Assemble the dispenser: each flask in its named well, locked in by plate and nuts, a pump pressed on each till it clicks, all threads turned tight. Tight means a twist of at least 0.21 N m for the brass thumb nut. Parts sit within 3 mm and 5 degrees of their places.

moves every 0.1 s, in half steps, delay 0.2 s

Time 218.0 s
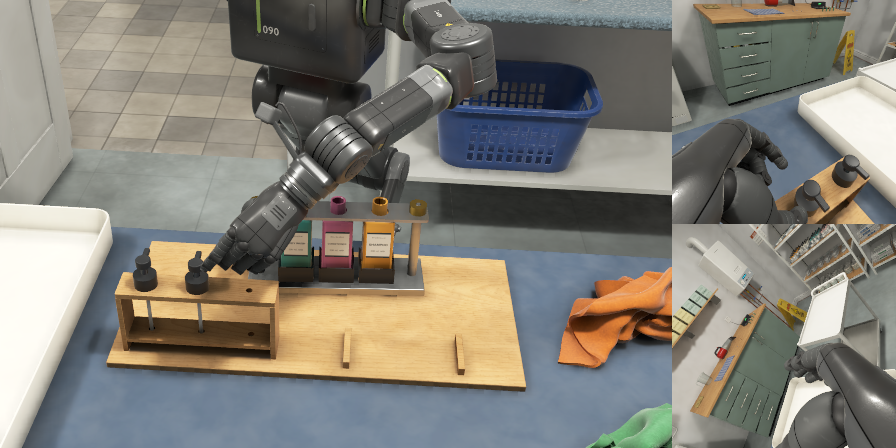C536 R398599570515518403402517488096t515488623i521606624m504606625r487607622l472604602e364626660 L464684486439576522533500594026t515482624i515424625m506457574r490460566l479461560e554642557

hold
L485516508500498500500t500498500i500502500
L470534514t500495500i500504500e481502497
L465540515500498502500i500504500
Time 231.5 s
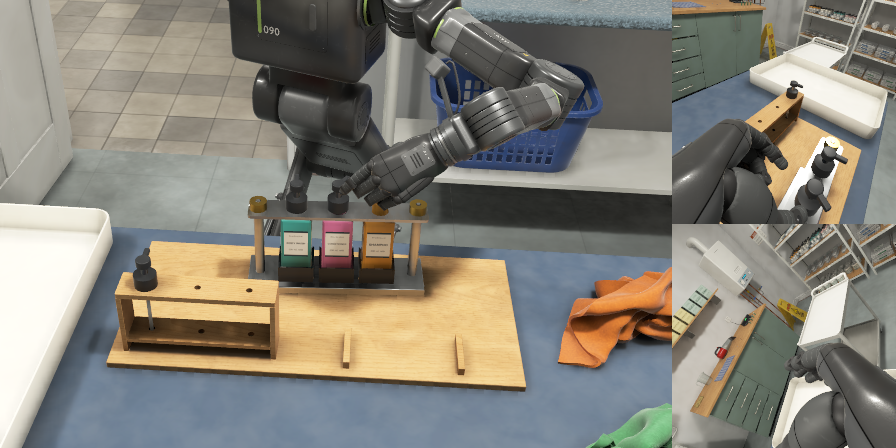C536 R399599570515518403402517488096t515488623i521606624m504606625r487607622l472604602e364626660 L514676522453574547570500571026t515481624i515425626m507457574r490460566l479461560e595665577

hold
hold
L499498502
hold
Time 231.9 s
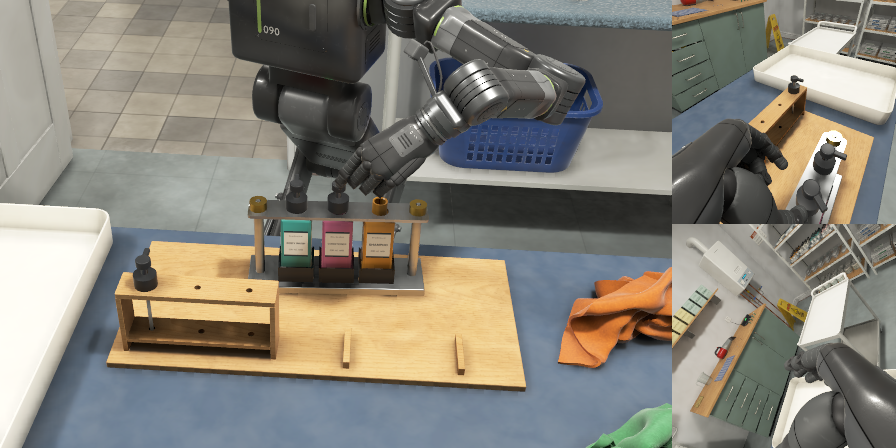C536 R398599570515518403402517488096t515488623i521606624m504606625r487607622l472604602e364626660 L512675523459581541570500571026t515481624i515425626m507457574r490460566l479461560e595664577

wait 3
L499498502
hold
hold
L488518511500506498500t500495500i500506500
L478536520498514499500e498508500
L475544523498514500500i500506500
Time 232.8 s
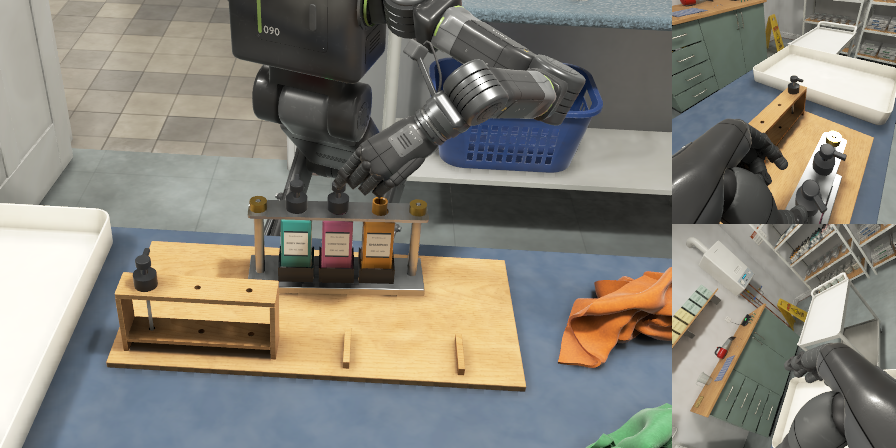C536 R399599570515518403402517488096t515488623i521606624m504606625r487607622l472604602e364626660 L512676524459582541571500570025t516481624i515426626m507457574r490460566l479461560e595665577

L478534520498508500500t499496500i500506500
L485524516500504500500i500506500
L490514511t500496500i500506500
Lt500496500i500506500
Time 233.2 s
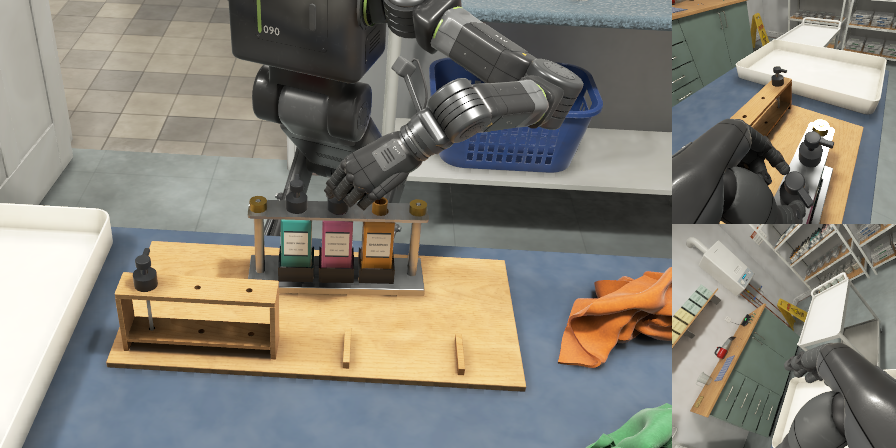C536 R398599570515518403402517488096t515488623i521606624m504606625r487607622l472604602e364626660 L508684528463582543576500565015t515475624i515434626m507457574r490460566l479461560e594667577

Lt500496500i500506500
Lt500496500i501506500
L500498502t500496500i501507500
Lt500495500i501507500
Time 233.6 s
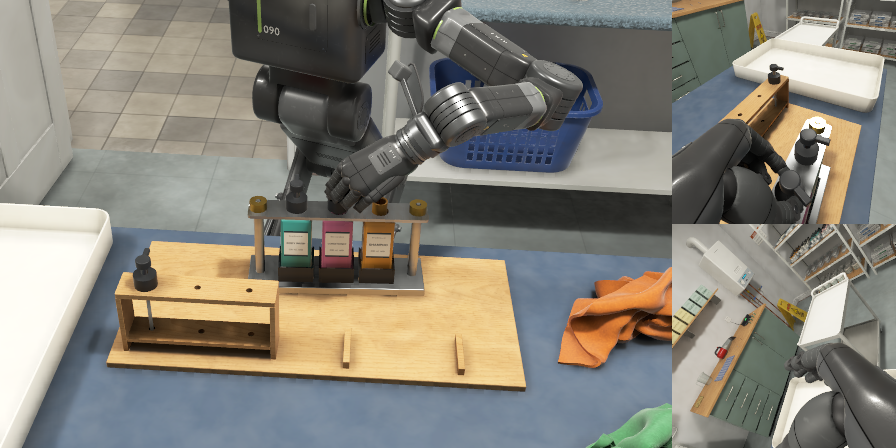C536 R399599570515518403402517488096t515488623i521606624m504606625r487607622l472604602e364626660 L507685528463582544576500565009t515471624i515439626m507457574r490460566l479461560e594667578

Lt501496499i501506498
Lt501488496i502514494m500500498r500500498l500499498
Lt502481493i504521490m500500497r500500497l501500497
Lt502479492i504522490m500500497
